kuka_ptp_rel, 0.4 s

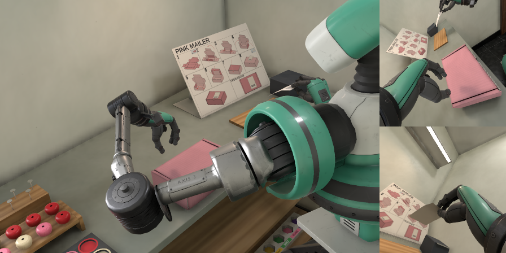R joints 5 48 -28 113 86 43 -53, 547 -229 177, 98 4 -19, 19 3 98, 0, tips 15 40 124, 24 51 125, 6 52 125, -10 43 56, -22 42 51. L joints 43 69 -30 99 105 -72 -47, 479 292 159, 3 -8 -100, -43 90 -8, 34, tips 15 -22 124, 23 -71 126, 7 -71 125, -10 -40 66, -21 -39 60. Torso joints 281. Base. Camera -503 613 808, 80 -33 -50, -42 -90 -9

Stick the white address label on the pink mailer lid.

R: PTP_REL {A1 0.49, A2 -11.14, A3 -7.43, A4 2.76, A5 -3.52, A6 0.25, A7 -12.13}
L: PTP_REL {A1 -0.32, A2 0.41, A3 0.19, A4 0.08, A5 0.39, A6 0.15, A7 -0.30}
L: GRIP(34.3)
